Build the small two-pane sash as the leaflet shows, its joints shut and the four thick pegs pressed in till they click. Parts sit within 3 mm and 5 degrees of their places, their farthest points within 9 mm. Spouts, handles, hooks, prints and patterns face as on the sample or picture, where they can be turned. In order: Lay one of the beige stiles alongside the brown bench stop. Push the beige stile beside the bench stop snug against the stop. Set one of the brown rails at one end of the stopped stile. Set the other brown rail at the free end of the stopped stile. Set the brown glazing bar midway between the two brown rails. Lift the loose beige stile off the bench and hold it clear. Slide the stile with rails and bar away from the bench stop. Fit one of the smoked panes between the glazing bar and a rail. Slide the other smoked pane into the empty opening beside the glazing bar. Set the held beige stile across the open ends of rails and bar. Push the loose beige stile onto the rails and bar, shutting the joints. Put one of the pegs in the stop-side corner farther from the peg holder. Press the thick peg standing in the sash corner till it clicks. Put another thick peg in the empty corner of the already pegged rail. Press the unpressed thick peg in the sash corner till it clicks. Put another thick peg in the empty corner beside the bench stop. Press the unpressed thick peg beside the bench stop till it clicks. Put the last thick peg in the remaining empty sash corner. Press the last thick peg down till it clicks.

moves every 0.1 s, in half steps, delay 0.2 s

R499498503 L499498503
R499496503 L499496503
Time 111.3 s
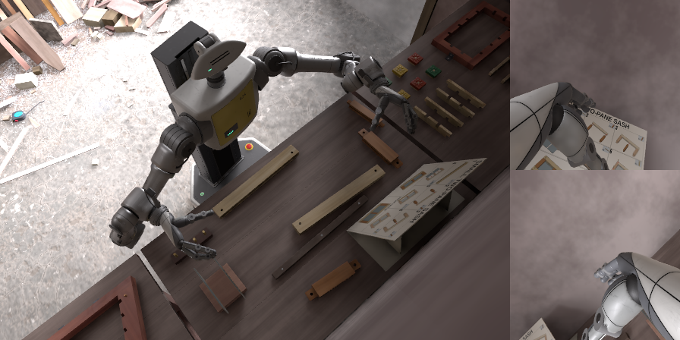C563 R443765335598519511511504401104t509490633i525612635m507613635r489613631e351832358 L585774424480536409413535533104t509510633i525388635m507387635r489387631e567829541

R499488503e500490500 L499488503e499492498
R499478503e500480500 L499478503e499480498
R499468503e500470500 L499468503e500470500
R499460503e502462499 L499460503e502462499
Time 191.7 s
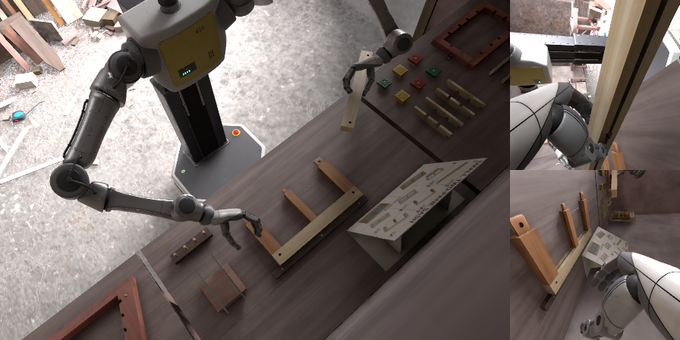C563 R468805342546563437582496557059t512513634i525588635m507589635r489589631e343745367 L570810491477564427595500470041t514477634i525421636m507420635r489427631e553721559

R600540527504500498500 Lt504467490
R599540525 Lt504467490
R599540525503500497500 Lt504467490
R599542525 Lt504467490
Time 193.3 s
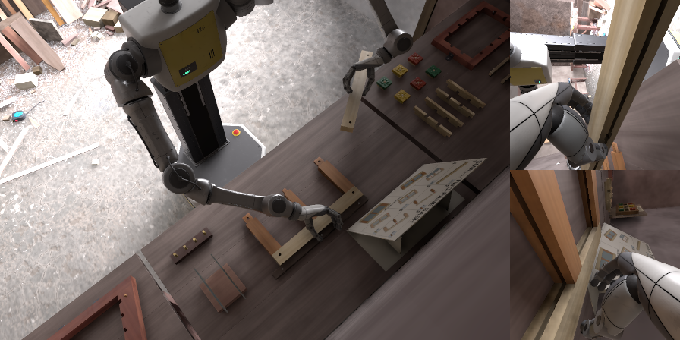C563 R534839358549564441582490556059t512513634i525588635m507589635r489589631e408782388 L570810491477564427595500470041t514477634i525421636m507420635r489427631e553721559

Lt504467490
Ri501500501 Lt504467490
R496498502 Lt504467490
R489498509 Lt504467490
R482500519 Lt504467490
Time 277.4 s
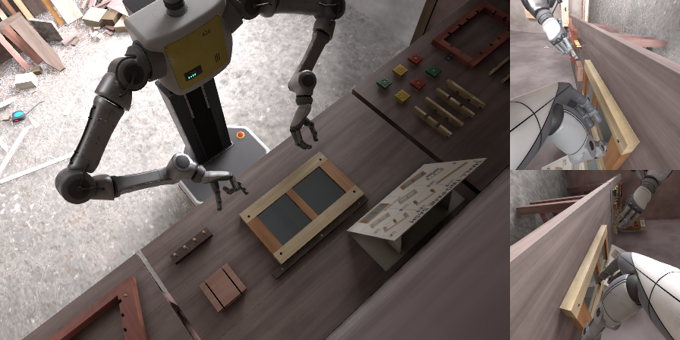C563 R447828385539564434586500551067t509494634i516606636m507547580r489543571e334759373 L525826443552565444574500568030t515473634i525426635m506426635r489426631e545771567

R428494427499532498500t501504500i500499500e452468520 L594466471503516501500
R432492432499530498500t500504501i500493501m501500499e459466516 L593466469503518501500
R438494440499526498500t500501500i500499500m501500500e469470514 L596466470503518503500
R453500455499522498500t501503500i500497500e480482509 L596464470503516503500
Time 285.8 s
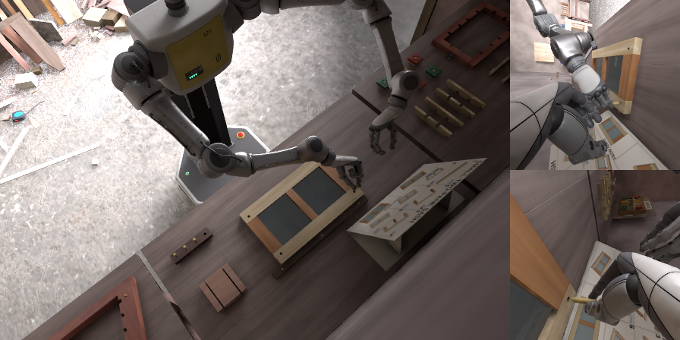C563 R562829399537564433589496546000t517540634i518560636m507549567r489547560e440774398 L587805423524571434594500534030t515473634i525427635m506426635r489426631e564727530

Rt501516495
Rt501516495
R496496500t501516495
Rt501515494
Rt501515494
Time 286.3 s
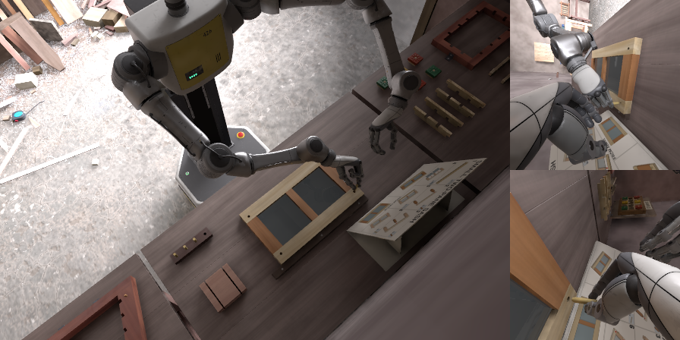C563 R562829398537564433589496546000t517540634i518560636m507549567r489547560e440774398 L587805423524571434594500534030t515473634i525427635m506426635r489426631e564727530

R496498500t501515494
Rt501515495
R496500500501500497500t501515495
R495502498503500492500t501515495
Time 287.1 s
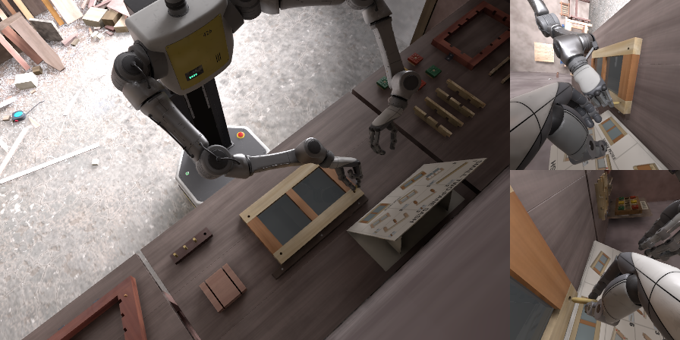C563 R562830398539564434589492545000t517540634i518560636m507549567r489547560e438776398 L587805423524571434594500534030t515473634i525427635m506426635r489426631e564727530

R498514501t501515494
R496518502t501515494
R496518500t501515494
R496514500t501515495
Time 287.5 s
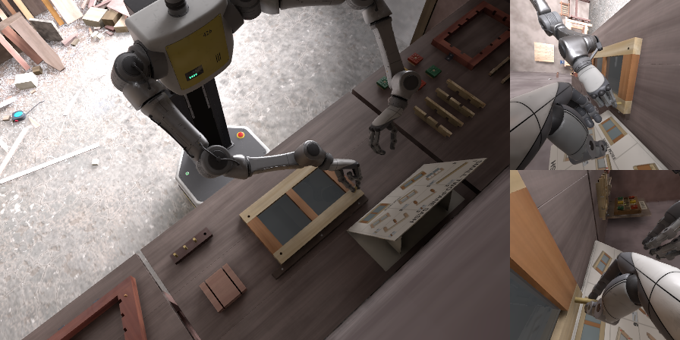C563 R562833398540563434589491545000t517540634i518560636m507549567r489547560e437779401 L587805423524571434594500534030t515473634i525427635m506426635r489426631e564727530

R496510500t501515495
Rt501515495
Rt501515495
Rt501515495
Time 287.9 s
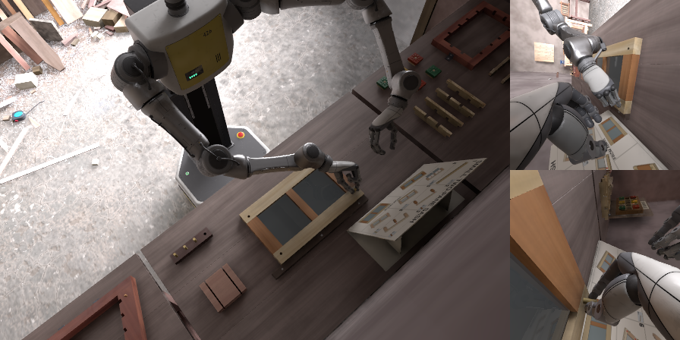C563 R562837398540563434589491545000t517540634i518560636m507549567r489547560e437782403 L587805423524571434594500534030t515473634i525427635m506426635r489426631e564727530

Rt501515495
Rt500508498i501492498
Rt500499500i500499500
Ri500501500
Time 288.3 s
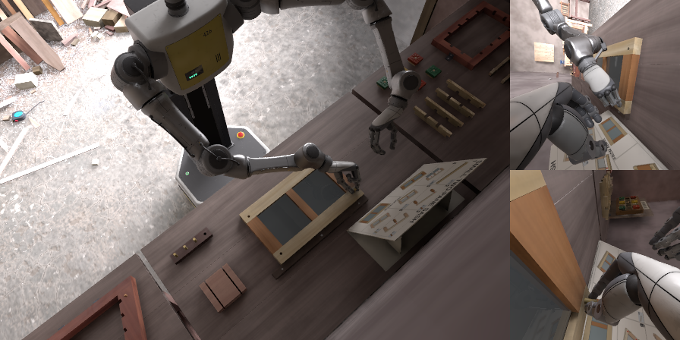C563 R562837398540563434589491545000t517540634i518560636m507549567r489547560e437782403 L587805423524571434594500534030t515473634i525427635m506426635r489426631e564727530

hold
Rt500499499i500500499
Rt500499500i500501500
Rt500496500i500503499
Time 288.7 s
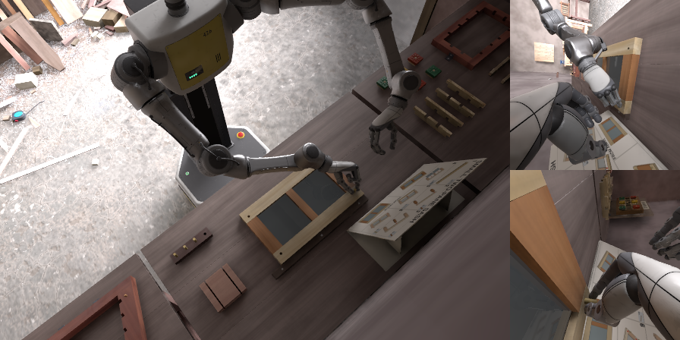C563 R562837398540563434589491545001t517538634i518562636m507549567r489547560e437782403 L587805423524571434594500534030t515473634i525427635m506426635r489426631e564727530

hold
Rt500499500m500500501
R498496501i499502500m500500502r500498505
R498490501m500498508r500497507
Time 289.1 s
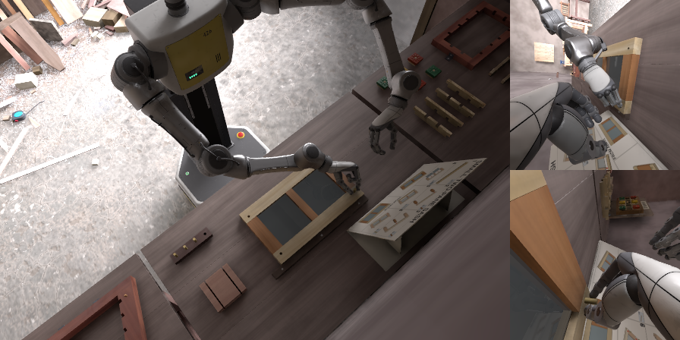C563 R562837398540563434589491545006t516535634i518564635m507549567r489547560e437782403 L587805423524571434594500534030t515473634i525427635m506426635r489426631e564727530

R498478501m500499505r500497507
R498472501t500499500m500499507r500499506
R497470499m500500506
R496476500m500500506
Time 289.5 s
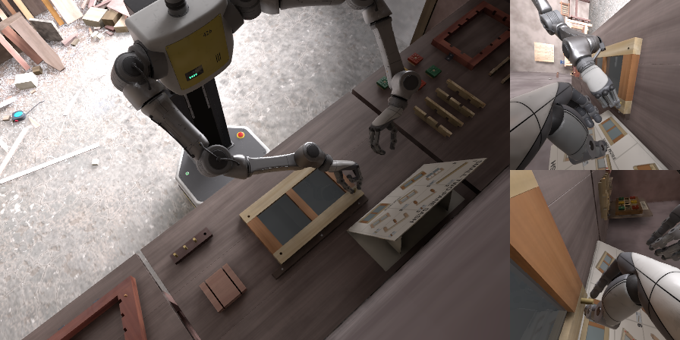C563 R562835398541563434589491546005t516536634i517566635m507547574r489543568e437781402 L587805423524571434594500534030t515473634i525427635m506426635r489426631e564727530

Rm500500502r500500501
Rm500500501
Rm500500501
Rt500502500i500498500
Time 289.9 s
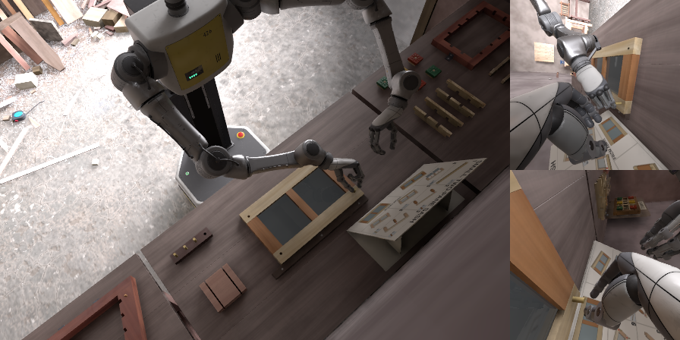C563 R562831398540563434589491545005t516535634i517566635m507547580r489543571e437779400 L587805423524571434594500534030t515473634i525427635m506426635r489426631e564727530

Rt501503500i500497500
Ri500497500
Rt500503500i500496500
Rt500503501
Ri500496500
Rt500504500i500496500
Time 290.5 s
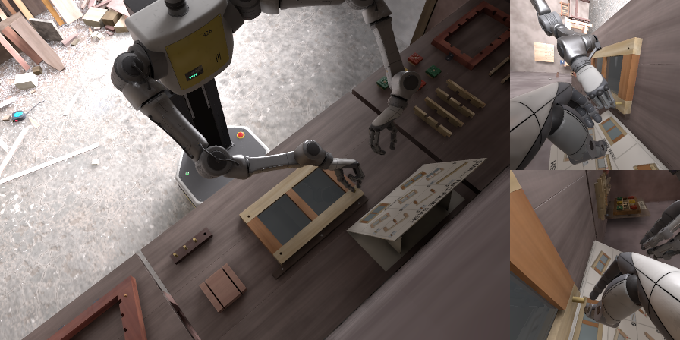C563 R562832398540563434589491545001t517538634i517563635m507547580r489543571e437779400 L587805423524571434594500534030t515473634i525427635m506426635r489426631e564727530

Rt501505500i501496500
Rt501505500i501496500
Rt500503499i500498499
Rt501513495i502486495m500500498r500500498
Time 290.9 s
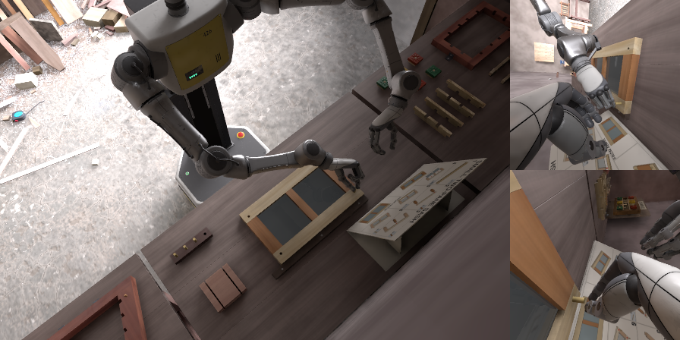C563 R562832398540563434589491545000t517542634i518558635m507547580r489543571e437779400 L587805423524571434594500534030t515473634i525427635m506426635r489426631e564727530

Rt502517493i503482493m500500496r500500497
Rt500508498i501492498r500500497
Rt501503499i501496499m500500497r500500497
Ri500497499m500500497r500500497
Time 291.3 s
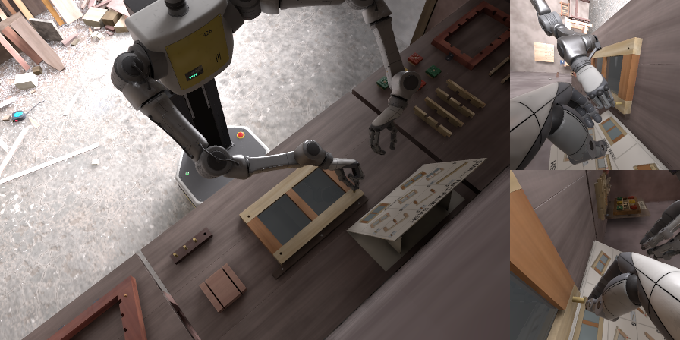C563 R562832398540563434589491545000t518545634i518556635m507547578r489543569e437779400 L587805423524571434594500534030t515473634i525427635m506426635r489426631e564727530

R498500501m500500497r500501497
R498506501
R496510502
R496512502t501504499
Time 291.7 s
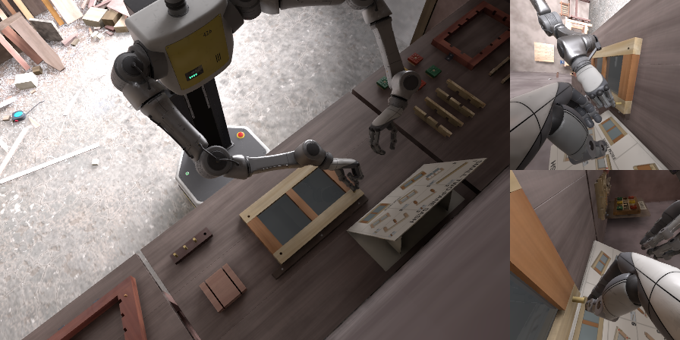C563 R562832398540563434589491545000t517544634i518556636m507547574r489544565e437779400 L587805423524571434594500534030t515473634i525427635m506426635r489426631e564727530

R496514502t501508497i501492497r500500501
R496520500t504520492i504481491
R497524499t506531485i506470484m500501498r500501499e507506515
R497528499t507532484i507468482m500500497r500501497
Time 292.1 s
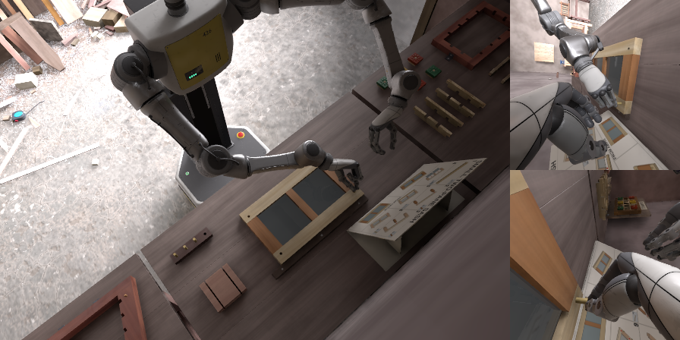C563 R562833398541563434589491545000t517543634i518556636m507547573r489544565e437780401 L587804423524571434594500534030t515473634i525427635m506426635r489426631e564727530

R497528499t504533484m500500497
Rt504532484m500500497r500501497
Rt504532484
Rt504532484m500501498
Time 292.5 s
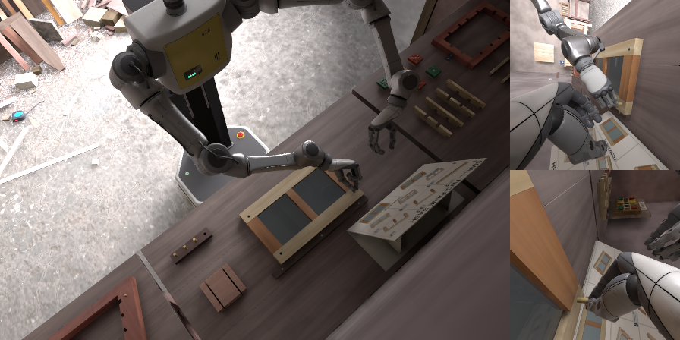C563 R562834398541562433589490546000t518545634i518555635m507547571r489545563e437780402 L586804423524571433594500534030t515473634i525427635m506426635r489426631e564727529

Rt504532484
R497524499t504532484r500500499
R497516499t504532484
R497502499t504532484
R497486499t504532484
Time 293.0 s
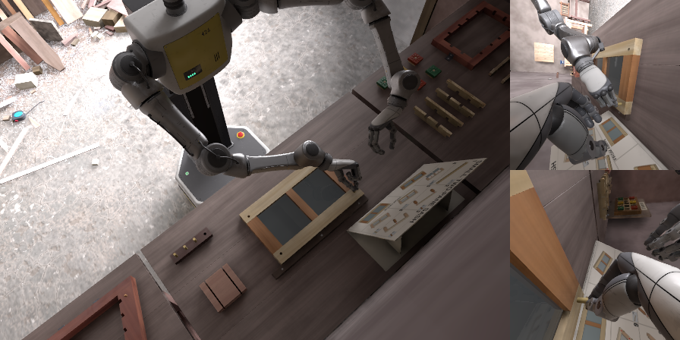C563 R562834398541562433589491546000t518545634i518555635m507548568r489546560e438780402 L586804423524571433594500534030t515473634i525427635m506426635r489426631e564727529

R498474501t504532484
R496468502500500500500t504532484
R495474502t504532484
Rt504532484
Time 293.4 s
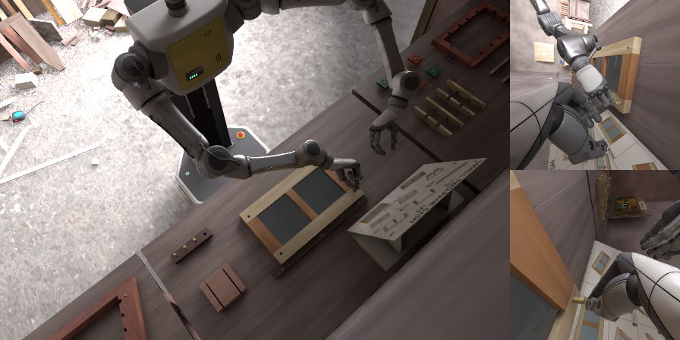C563 R562831398540564434589491545000t518546634i518555635m507548568r489546560e437778400 L587805423524571434594500534030t515473634i525427635m506426635r489426631e564727530

Rt504532484
R497498499t504532484
Rt504532484
R490496498t506527486i506472485m500500501r500500501
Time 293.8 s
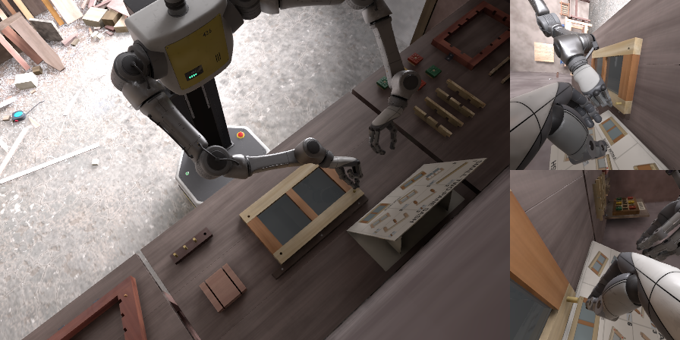C563 R562829398540563434589491546000t518546634i518555635m507548568r489546560e437777398 L587804423524571434594500534030t515473634i525427635m506426635r489426631e564727530

R478496495500502500500t503514493i503486493m500498503r500499505
R455498487500504500500t500498499i500501500m500500506r500499506
R432498480500504500500t498489500i498511501m500501508r500497508
R411496472500506500500t499492500i499508501m500500507r500498507e434504446
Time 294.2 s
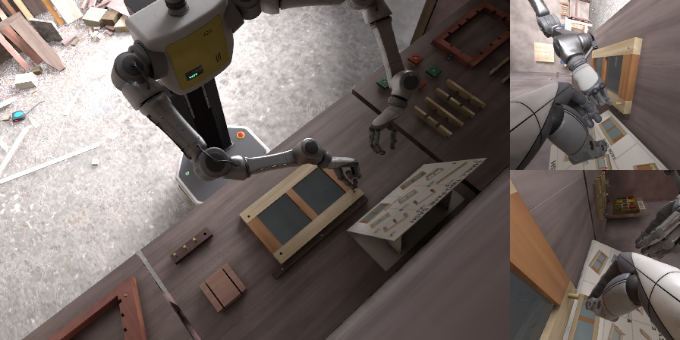C563 R559829397540563434589491545000t518545633i519556635m507547570r489545563e436777397 L587805423524571434594500534030t515473634i525427635m506426635r489426631e564727530

R396496470500508500500t499492501i499509501m500500506e424502444
R391496468501508502500m500499504
R389498469499508503500t499495501i499505500m500500502
R389498469499508503500i499504499
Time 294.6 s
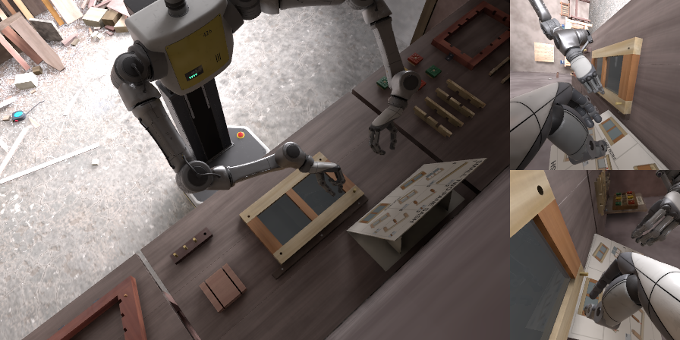C563 R541828392537563432591491541004t516536634i518565636m507548579r489543571e422778386 L587805423524571434594500534030t515473634i525427635m506426635r489426631e564727530

R389498469499508503500e411498463
R390496466501508502500e410494466
R390496466500508500500e410492470
R389498467498508501500e408492476
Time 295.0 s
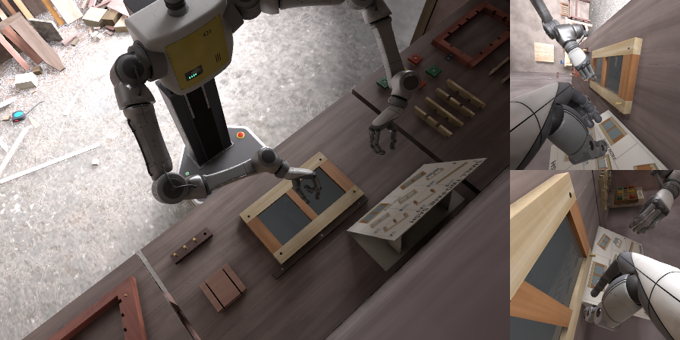C563 R518828385532564430593492536010t515532634i517570635m507548580r489543571e403779377 L587805423524571434594500534030t515473634i525427635m506426635r489426631e564727530

R389498467499510503500e409488482
R390498466499510503500e406486485
R391498468501508502500e404482491
R389498467501508502500t500501500e401480494
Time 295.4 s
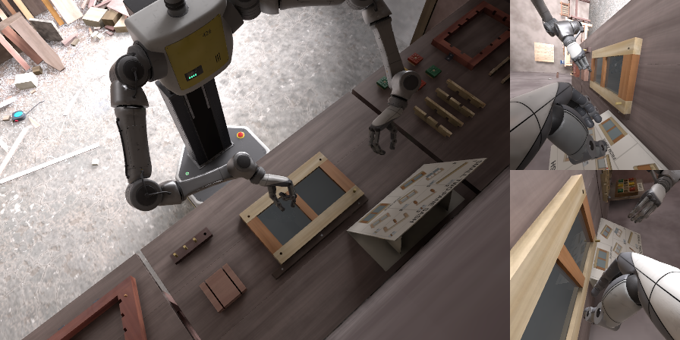C563 R496827378528564428595493531011t515532634i517570635m507548580r489543571e383777371 L587804423524571434594500534030t515473634i525427635m506426635r489426631e564727530

R389496467498508501500e403474498
R390498466498508501500
R391498468501508502500
R391498468501508502500 L498498501
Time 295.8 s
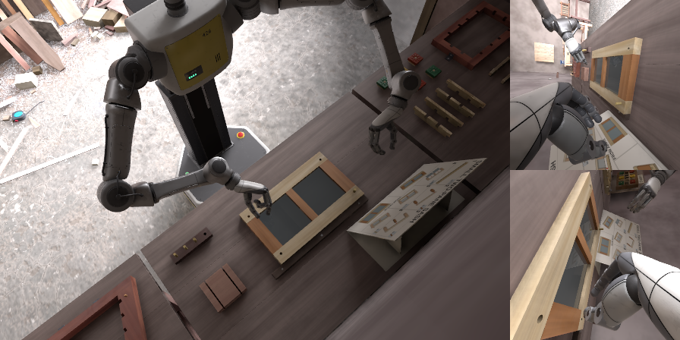C563 R473827371524564427596494526010t516533634i517570635m507548580r489543571e361772370 L587805423524571434594500534030t515473634i525427635m506426635r489426631e564727530

R391496468498510501500e410458514
R391498468498508501500e413450515
R391496468499508503500
R391498468501508502500
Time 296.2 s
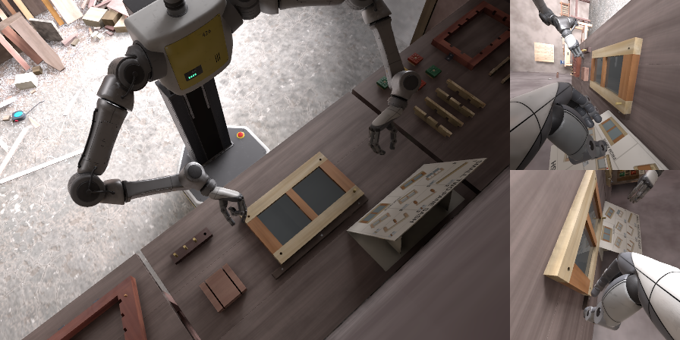C563 R451826364519564426598494520010t516533634i517570635m507548580r489543571e341765372 L587804423524571434594500534030t515473634i525427635m506426635r489426631e564727530

R391496468501508502500
R396498470498508501500
R404498471498508501500e444446527
R421502476e461454520
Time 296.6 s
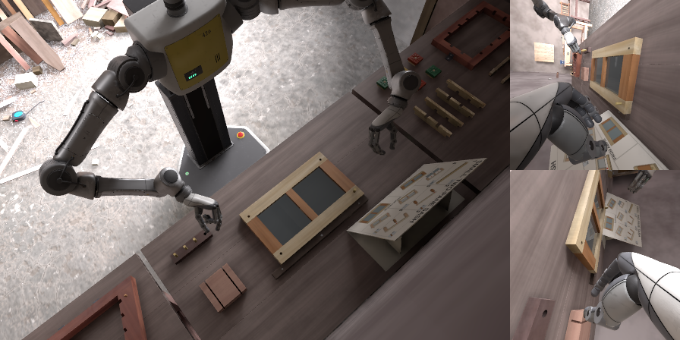C563 R428826357514565425599495515010t516533634i517570635m507548580r489543571e323753378 L587804423524571434594500534030t515473634i525427635m506426635r489426631e564727530

R443508482501504502500
R467518491
R486524498
R496522502
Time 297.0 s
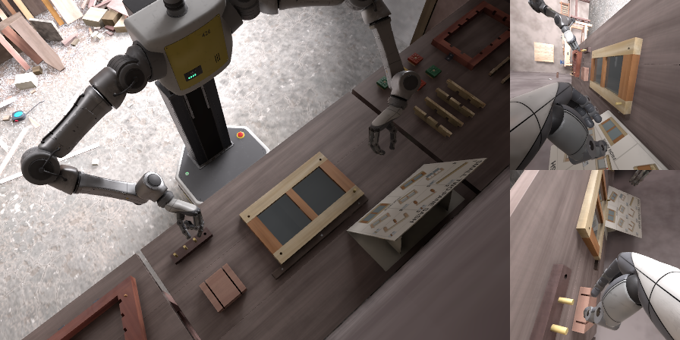C563 R414827352511565425599496511010t516533634i517570635m507548580r489543571e313744383 L587805423524571434594500534030t515473634i525427635m506426635r489426631e564727530

hold
hold
hold
hold
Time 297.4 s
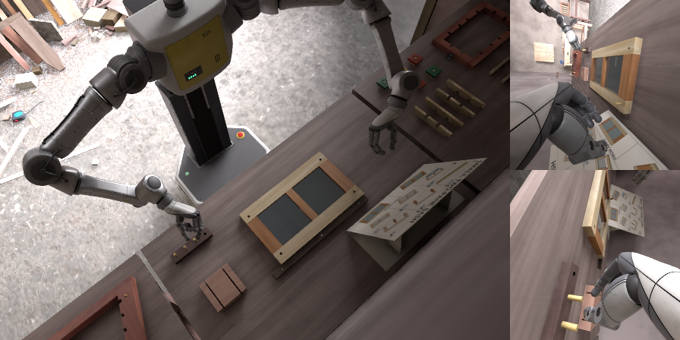C563 R413830352511565425599496511010t516533634i517570635m507548580r489543571e313746383 L587804422524571434594500534030t515473634i525427635m506426635r489426631e564727530

hold
R501500502
hold
R501500502
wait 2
R499504503499502498500
R499512503
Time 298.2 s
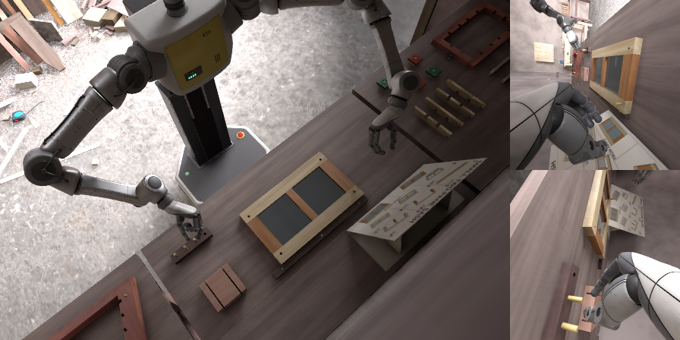C563 R413831352511565425599496511010t516533634i517570635m507548580r489543571e313747383 L587805422524571434594500534030t515473634i525427635m506426635r489426631e564727530

R499520503
R499524503498500501500
R498522501
R498516501
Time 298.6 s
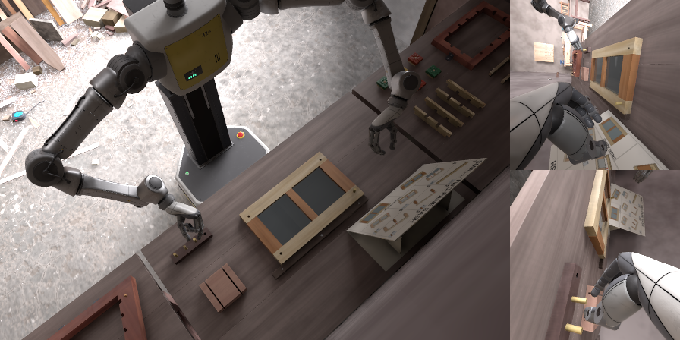C563 R413833352511564424599495510010t516533634i517570635m507548580r489543571e313749384 L587805423524571434594500534030t515473634i525427635m506426635r489426631e564727530

R498508501
hold
hold
Rt501502500
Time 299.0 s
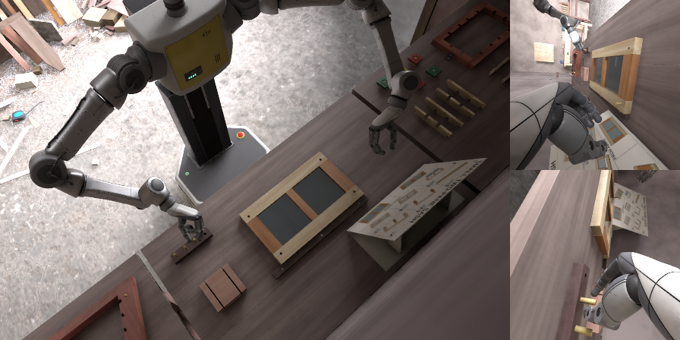C563 R413837352510564424599496510010t516533634i517570635m507548580r489543571e314752384 L587805422524571434594500534030t515473634i525427635m506426635r489426631e564727530

Rt501505500i500497501
hold
Rt501504500i501496500
Rt501504500i501494500
Rt501504500i501494500
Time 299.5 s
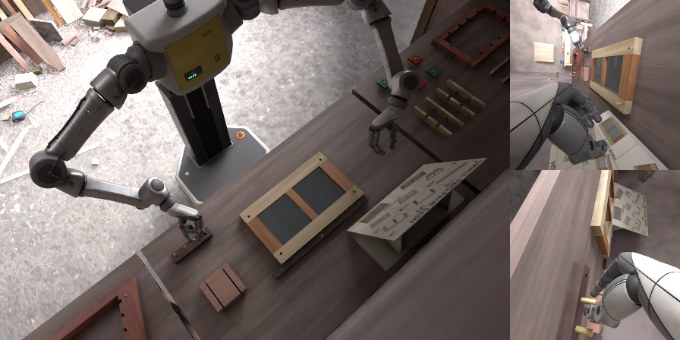C563 R413837352510564424599496510005t516537634i517568636m507548580r489543571e314752384 L587805422524571434594500534030t515473634i525427635m506426635r489426631e564727530

Rt500504500i500494500
Rt500501500
Rt501506498i501492497m500499499r500500499
Rt502512496i502487495m500500496r500500497
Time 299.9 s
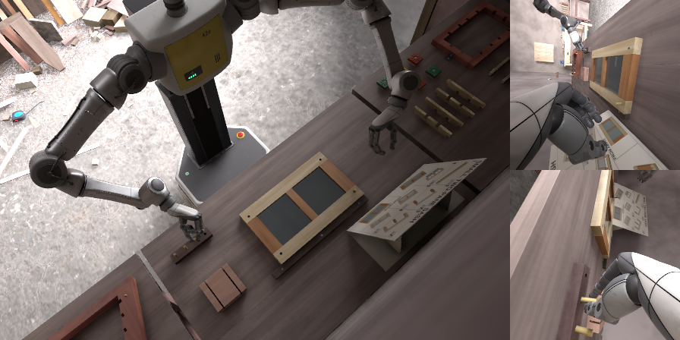C563 R413837352510564424599496510000t517540635i517563637m507548580r489543571e314752384 L587805422524571434594500534030t515473634i525427635m506426635r489426631e564727530

Rt502517493i503483493
Rt502516494i503484494m500500496r500500497
Rt501516494m500500497r500500497
Rt501516495m500500497r500500497
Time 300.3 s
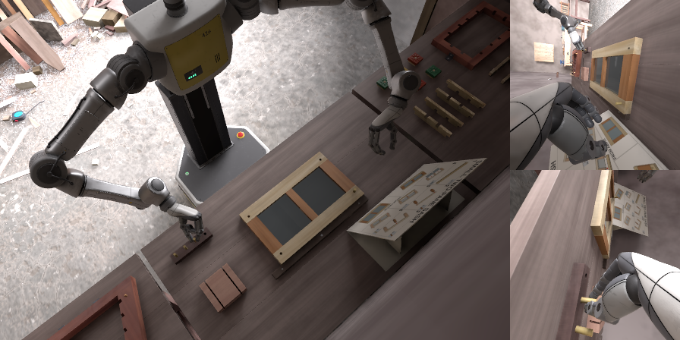C563 R413837352510564424599496510000t517541634i517561636m507548577r489543569e314752384 L587805422524571434594500534030t515473634i525427635m506426635r489426631e564727530

Rt501516495m500500497r500500497
R499498503t501516495m500500497r500501497
R499488503t501516494m500500497r500501497
R499478503t501516494m500500497r500501497
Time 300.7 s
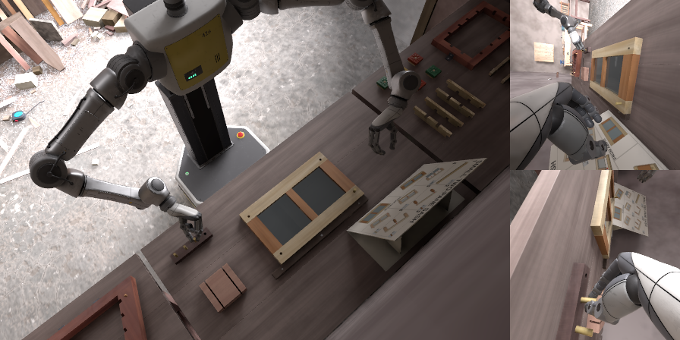C563 R413837352510564424599496510000t517541634i518561636m507548573r489543565e314752384 L587805422524571434594500534030t515473634i525427635m506426635r489426631e564727530

R500466500t501516494m500500497r500501498
R500458500t501515495i502483494m500501497
R502450504t501515495r500502499
R508446507t501516494e500462491
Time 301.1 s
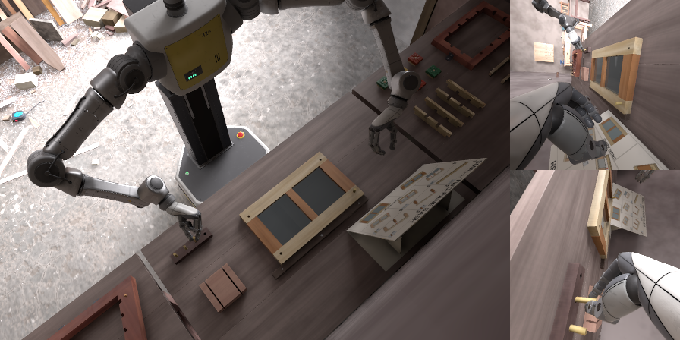C563 R413833352510564424599496510000t517541634i518561636m507548570r489545562e313750384 L587805422524571434594500534030t515473634i525427635m506426635r489426631e564727530

R523458518499498498500t502516494e511482486
R542476529499494498500t502516494
R562490545500492500500t501515494
R577494553500492500500t501515494
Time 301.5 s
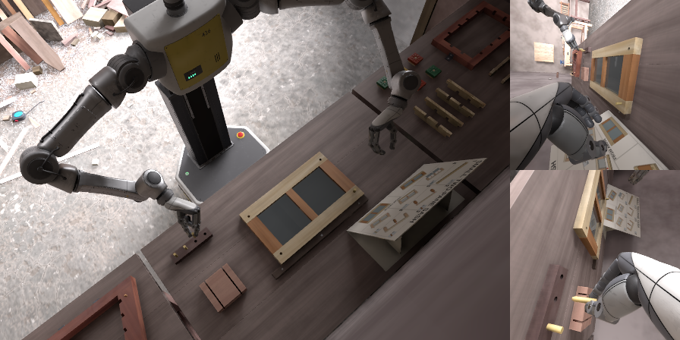C563 R415823354511564424599496511000t517541634i517561636m507549568r489547561e313743382 L587804423524571434594500534030t515473634i525427635m506426635r489426631e564727530

R587498562500490500500t501516494
R591498564500490500500t501516494e574566473
R591498564500490500500t501516495e582562472
R590498563500490500500t501516495e586562477
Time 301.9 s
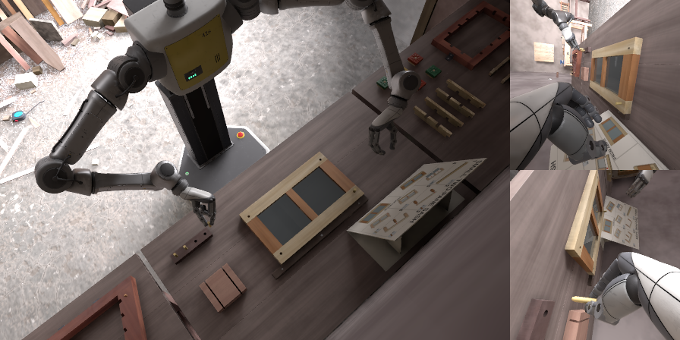C563 R431822364516564425598495517000t517541634i517560636m507549568r489547561e322753378 L587805422524571434594500534030t515473634i525427635m506426635r489426631e564727530

R590498563500490500500t501516494e588562482
R590496563500490500500t501516494e593558487
R589498565500490500500t501516494e599554491
R588498563500490500500t501516494e600550494
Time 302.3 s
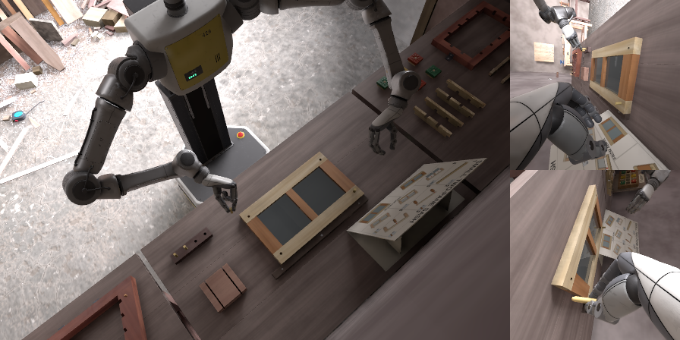C563 R450822377521564426597496523000t517541634i517560636m507549568r489547561e339766374 L587805422524571434594500534030t515473634i525427635m506426635r489426631e564727530

R589496561502490499500t501516494e603544500
R590498563502490499500t501516494e605538503
R590496563500490500500t501515495e605534510
R588496563500490500500t501515495e603530515
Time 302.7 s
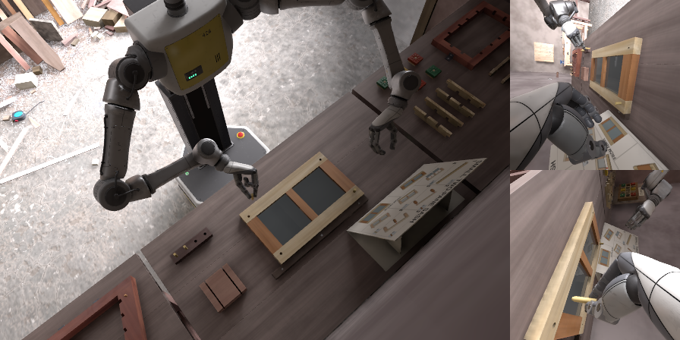C563 R469822390525564428595496530000t517541634i517561636m507549568r489547561e359777373 L587805423524571434594500534030t515473634i525427635m506426635r489426631e564727530

R587498562500490500500t501516494e602524518
R587498562502490499500t501516494e599518521
R587498562502488499500t501516494e597514524
R587496562502488499500t501516494e594510528
